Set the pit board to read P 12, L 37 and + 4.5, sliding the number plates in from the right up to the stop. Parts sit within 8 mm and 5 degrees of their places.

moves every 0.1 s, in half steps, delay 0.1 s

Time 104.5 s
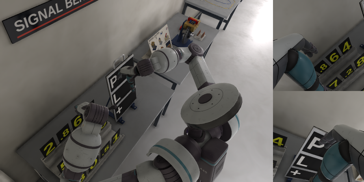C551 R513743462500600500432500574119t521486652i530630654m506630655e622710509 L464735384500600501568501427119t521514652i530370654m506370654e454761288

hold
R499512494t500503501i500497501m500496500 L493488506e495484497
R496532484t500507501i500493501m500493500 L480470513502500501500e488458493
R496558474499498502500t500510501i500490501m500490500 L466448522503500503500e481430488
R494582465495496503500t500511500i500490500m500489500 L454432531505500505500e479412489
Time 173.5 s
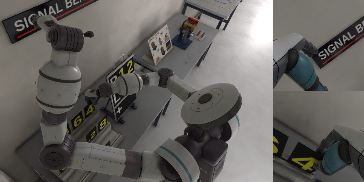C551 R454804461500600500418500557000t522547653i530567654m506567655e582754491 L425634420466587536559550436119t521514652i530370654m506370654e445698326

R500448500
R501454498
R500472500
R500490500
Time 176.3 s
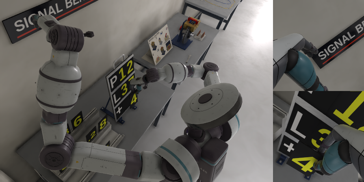C551 R537800493507599492416510553000t522547653i529567654m506566655e671744505 L426634420466587537559550436119t521514652i530370654m506370654e445698325

R559542583498500499500
R555540586498500499500
R551542587498500499500
R545544588498498499500
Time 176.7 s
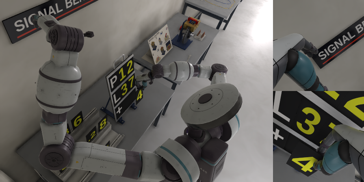C551 R551810512509599490415513552000t522547653i529567654m506566655e683743501 L426634420466587537559550436119t521514652i530370654m506370654e445698326

R538548592e521496493
R530550594500500498500e507500496
R520552594e492508502
R507556591500500500500
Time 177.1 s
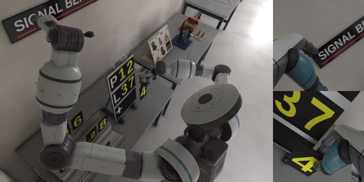C551 R558818529510599489415515551000t522547653i529567654m506566655e685743500 L426634420466587537559550436119t521514652i530370654m506370654e445698325

R491560582
R474552572
R468542549t500511497
R472530527
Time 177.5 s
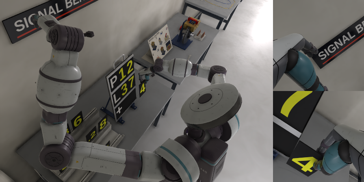C551 R555830545510599488415515550000t522547653i529567654m506566655e676749502 L426634420466587536559550436119t521514652i530370654m506370654e445698326

R482512510
R492502502
hold
hold
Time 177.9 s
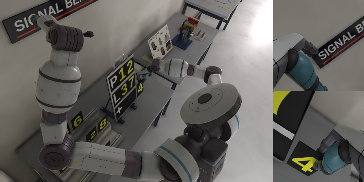C551 R552833548510599489415515551000t521547653i529567654m506566655e673751503 L425634420466587537559550436119t521514652i530370654m506370654e445698326

hold
R497498497
R494496493500498500500
R494496491
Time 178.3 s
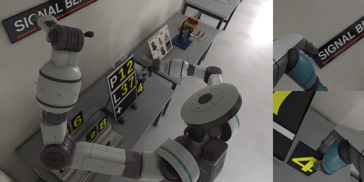C551 R552832547510599489415515551000t521547653i529567654m506566655e673751503 L425634420466587536559550436119t521514652i530370654m506370654e445698326

R493498489
R493500489
R493500489
R493500489
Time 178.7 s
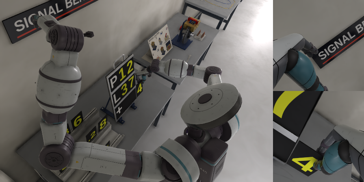C551 R550832545510599489415514550000t521547653i529567654m506566655e673751503 L426634420466587537559550436119t521514652i530370654m506370654e445698326

R493500489
R494500491
R494500491
R493500489
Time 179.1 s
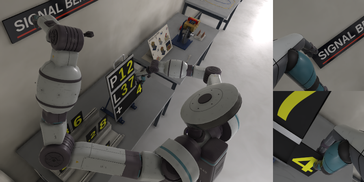C551 R549832543510599489415514550000t521547653i529567654m506566655e672751503 L426634420466587536559550436119t521514652i530370654m506370654e445698326

R494500491
hold
hold
R500500500
